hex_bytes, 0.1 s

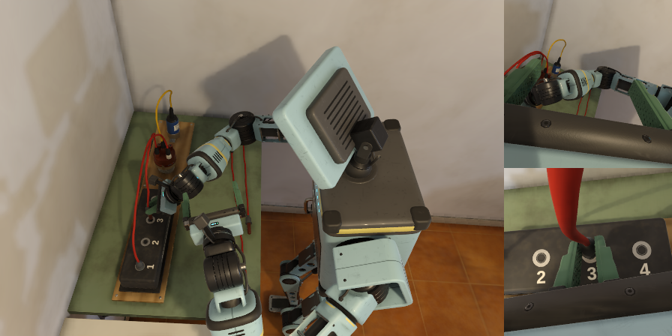R -259 1103 701, -68 74 2, -8 -9 99, 18. L -37 732 516, -19 7 98, 96 -20 20, 110. Base. Camera 1266, 7 77 63, 100 -9 0

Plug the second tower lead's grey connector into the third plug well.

7EA80381E800800800FFF800800800800800800000800800800
